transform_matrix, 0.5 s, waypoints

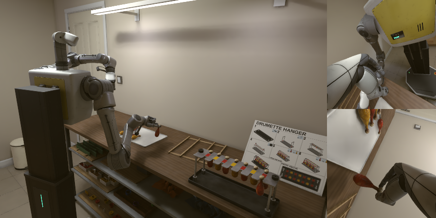R 530 -376 150, 57 -75 -34, 80 60 2, 7, tips 16 34 134, 17 65 135, 7 48 68, -11 47 61. L 373 -67 388, 0 0 -100, 79 61 0, 35, tips 14 -25 134, 25 -77 136, 7 -76 135, -11 -44 71. Base. Camera -832 -964 691, 89 36 -27, 38 -92 2
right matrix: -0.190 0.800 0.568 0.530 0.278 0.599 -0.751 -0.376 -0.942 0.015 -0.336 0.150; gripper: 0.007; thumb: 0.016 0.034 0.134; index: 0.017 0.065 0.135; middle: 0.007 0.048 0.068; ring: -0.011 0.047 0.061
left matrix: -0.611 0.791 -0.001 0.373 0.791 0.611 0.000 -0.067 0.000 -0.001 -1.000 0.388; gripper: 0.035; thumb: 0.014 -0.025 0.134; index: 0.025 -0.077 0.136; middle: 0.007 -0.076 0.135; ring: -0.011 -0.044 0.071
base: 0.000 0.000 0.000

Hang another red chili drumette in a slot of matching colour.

right matrix: -0.017 0.997 0.074 0.385 0.117 0.076 -0.990 -0.511 -0.993 -0.008 -0.117 0.167; gripper: 0.000; thumb: 0.017 0.042 0.132; index: 0.018 0.058 0.133
left matrix: -0.611 0.791 -0.001 0.373 0.791 0.611 -0.001 -0.067 0.000 -0.001 -1.000 0.388; ring: -0.011 -0.043 0.070
